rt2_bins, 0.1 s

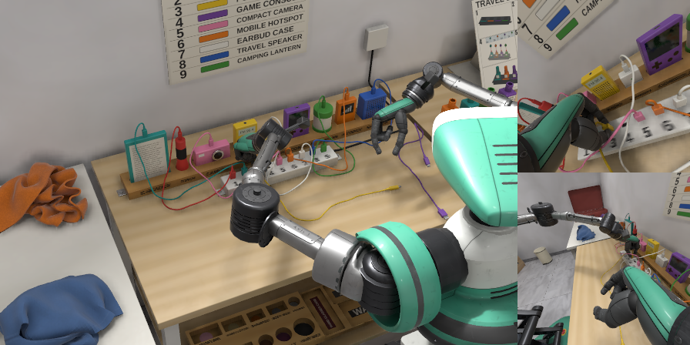R 504 -82 174, -62 35 -71, 50 87 0, 14, tips 15 26 124, 15 67 125, 7 44 74, -10 40 66, -21 39 60. L 707 183 55, 5 -2 -100, -98 -18 -4, 0, tips 14 -36 124, 16 -58 125, 7 -44 66, -10 -40 61, -22 -40 55. Base. Camera -593 770 1324, 67 -31 -67, -41 -91 1

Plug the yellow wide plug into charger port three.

0 128 128 128 128 128 128 219 128 128 128 128 128 128 128 128 128 128 128 128 128 128 128 128 128 131 128 128 128 218 128 129 128 128 127 128 129 128 130 128 128 128 128 128 129 128 128 128
